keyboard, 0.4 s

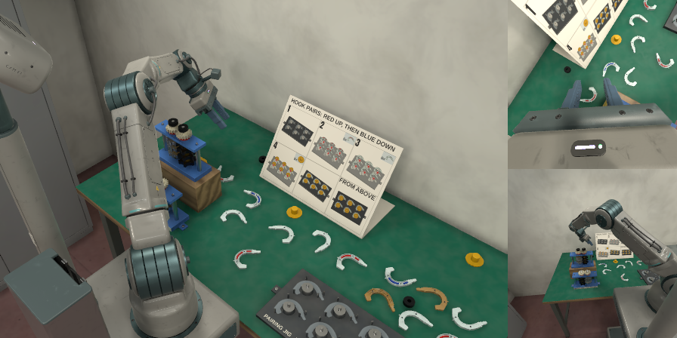R -103 894 1257, 56 82 -8, -14 0 -99, 40. Base. Camera 1971, -1 66 75, 100 1 0

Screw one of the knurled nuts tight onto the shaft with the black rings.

> d66 f72 w55 q17 j3
